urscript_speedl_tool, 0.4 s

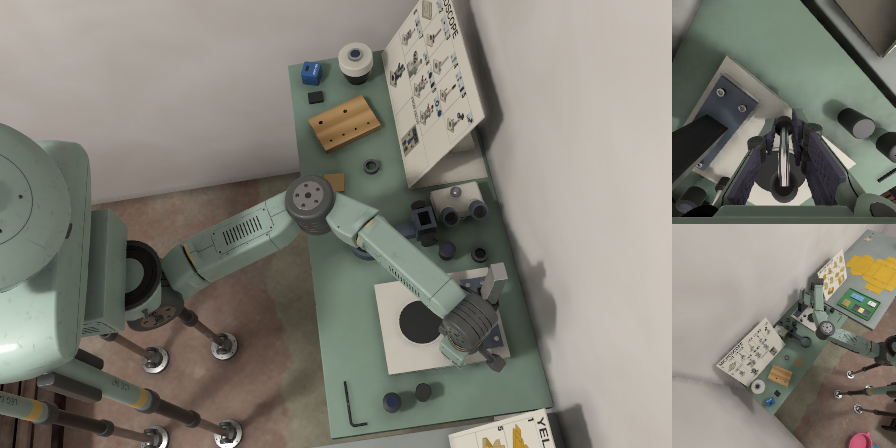R 129 1236 273, 1 100 1, -67 1 -74, 20. Base. Camera 1295, -9 90 42, 100 10 0

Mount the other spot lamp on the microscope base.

speedl(in_tool([-0.001, -0.001, 0.019, 0.02, -0.01, 0.00]), a=5)
rq_move(234)
set_base([0.000, 0.000, 0.000])
